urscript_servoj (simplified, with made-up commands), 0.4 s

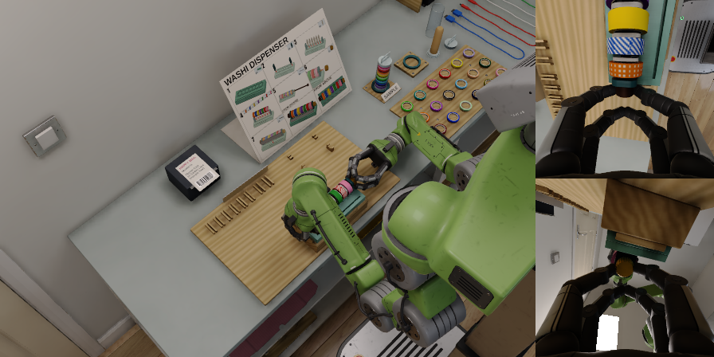R joints 20 -2 20 54 138 -141 -160, 416 -68 117, -2 100 0, -96 -2 -27, 18, tips 18 -17 146, 18 17 146, -18 5 145, -18 -5 145. L joints -9 -27 44 96 129 134 139, 417 151 104, 14 0 -99, -99 -1 -14, 19, tips 19 17 145, 18 -18 145, -18 -4 145, -18 5 145. Torso joints 777. Base. Camera -86 640 1462, 42 -33 -84, -68 -74 -5
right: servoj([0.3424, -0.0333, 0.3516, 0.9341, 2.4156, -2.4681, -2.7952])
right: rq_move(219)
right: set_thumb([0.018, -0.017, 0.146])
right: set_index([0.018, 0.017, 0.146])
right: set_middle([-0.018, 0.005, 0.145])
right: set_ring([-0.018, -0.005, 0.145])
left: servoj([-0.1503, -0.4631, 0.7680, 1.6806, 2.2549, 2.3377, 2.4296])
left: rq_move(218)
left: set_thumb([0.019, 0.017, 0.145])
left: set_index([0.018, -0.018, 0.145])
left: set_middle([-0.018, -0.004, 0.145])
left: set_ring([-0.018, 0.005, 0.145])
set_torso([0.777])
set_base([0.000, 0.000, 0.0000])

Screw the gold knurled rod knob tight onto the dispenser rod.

right: servoj([0.3380, -0.0320, 0.3871, 0.8948, 2.3974, -2.4527, -2.5074])
right: rq_move(249)
right: set_thumb([0.018, 0.003, 0.137])
right: set_index([0.018, -0.010, 0.132])
right: set_middle([-0.018, -0.020, 0.130])
right: set_ring([-0.018, 0.019, 0.130])
left: servoj([-0.1498, -0.4632, 0.7681, 1.6810, 2.2548, 2.3376, 2.4305])
left: rq_move(247)
left: set_thumb([0.019, -0.014, 0.128])
left: set_index([0.017, 0.026, 0.116])
left: set_middle([-0.018, 0.038, 0.110])
left: set_ring([-0.018, -0.037, 0.110])
set_base([0.000, 0.000, -0.0001])
